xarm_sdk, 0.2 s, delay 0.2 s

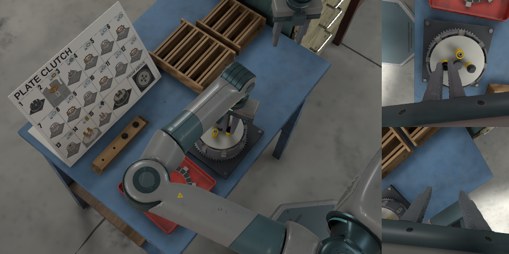R 515 -275 978, 0 0 -100, -70 -72 0, 60. L 491 26 893, 0 0 -100, 96 27 0, 11. Camera 191 574 2140, 28 -34 -90, -77 -63 0
right.set_servo_cartesian([514.6, -274.5, 978.4, -180.0, 0.0, -44.3])
right.set_gripper_position(398)
left.set_servo_cartesian([490.5, 26.0, 893.3, 180.0, 0.0, 105.6])
left.set_gripper_position(73)

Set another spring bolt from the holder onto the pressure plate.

right.set_servo_cartesian([514.7, -274.7, 978.2, -180.1, 0.0, -44.3])
left.set_servo_cartesian([491.0, 25.8, 893.3, 180.1, -0.2, 111.4])
left.set_gripper_position(173)
